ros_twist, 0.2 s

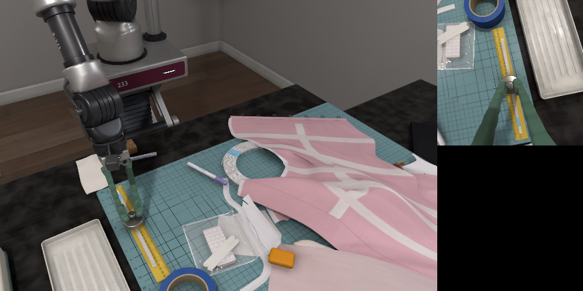R 595 -203 46, 30 -1 -95, -2 -100 0, 14. Camera 1145 -305 657, -66 41 -62, 53 85 0

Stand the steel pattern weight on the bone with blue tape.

twist: {linear: {x: -0.003, y: 0.000, z: -0.009}, angular: {x: 0.00, y: 0.00, z: 0.00}}
gripper: {position: 0.009}
